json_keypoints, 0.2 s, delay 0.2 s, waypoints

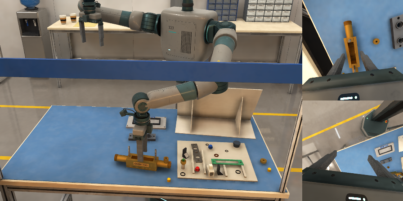R 384 -436 407, 0 0 -100, 0 100 0, 128. L 730 151 67, 0 0 -100, -93 -36 0, 62. Base. Camera 1619 788 889, -74 -49 -45, -55 83 0
{"right": {"points": [384.1, -436.1, 526.7, 383.9, -510.2, 406.7, 383.9, -362.2, 406.7]}, "left": {"points": [730.1, 150.7, 187.2, 691.9, 136.3, 67.2, 768.3, 165.5, 67.3]}, "base": [0.0, 0.0, 0.000]}

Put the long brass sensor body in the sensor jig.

{"right": {"points": [383.6, -435.4, 527.0, 383.5, -509.6, 407.1, 383.5, -361.6, 406.9]}, "left": {"points": [730.9, 151.2, 151.2, 692.6, 136.9, 31.2, 769.0, 166.1, 31.2]}, "base": [0.3, 0.7, -0.001]}
